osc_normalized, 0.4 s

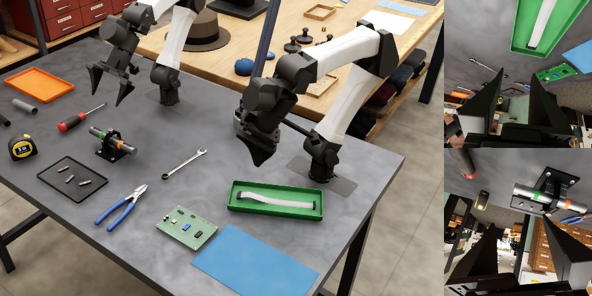R 312 -298 994, 69 1 -72, -37 87 -34, 75. L 233 208 985, 23 -41 -88, 86 52 -1, 45. Camera 965 705 1704, -60 -51 -62, -65 76 0

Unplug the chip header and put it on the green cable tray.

done
